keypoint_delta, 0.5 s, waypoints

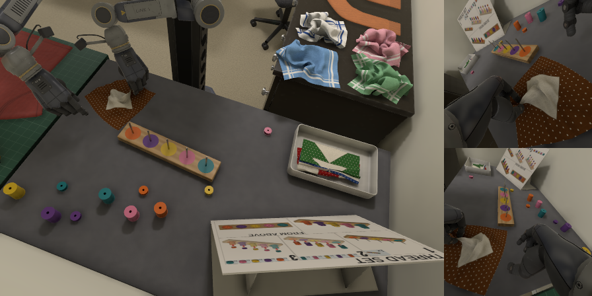R -365 672 503, 27 94 21, 62 0 -78, 29, tips 15 16 124, 15 77 125, 6 44 74, -10 40 66, -21 39 59. L -234 726 618, 0 100 -1, -62 0 78, 0, tips 15 -40 123, 17 -54 124, 7 -44 65, -10 -42 58, -22 -41 53. Base. Camera 740, 8 87 49, 100 -9 0

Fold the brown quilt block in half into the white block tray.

R502502502497500503503500496t499497500i500503500m500500499r500500500l500500500 L502499502496499496496499496t503473487i505527486m500499498r500499498l500499499 B500500500
